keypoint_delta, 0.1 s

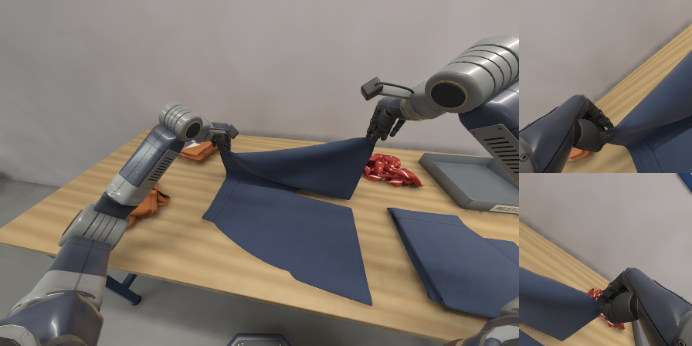R 301 222 413, 6 97 25, 23 -25 94, 0, tips 16 38 125, 22 52 126, 4 50 126, -12 47 122, -27 49 110. L -117 330 516, 6 97 26, -23 26 -94, 0, tips 13 -36 125, 21 -51 126, 1 -51 126, -12 -47 122, -28 -49 110. Base. Head 0 40. Camera 1302, 0 65 76, 100 0 0

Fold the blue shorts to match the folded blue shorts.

R502500510499500501499500501t505541476i497473486m501487492r500500500l500500500 L501500511501500501501499501t509457476i497525487m504512493r500499500l500500500 B491502500 E500501
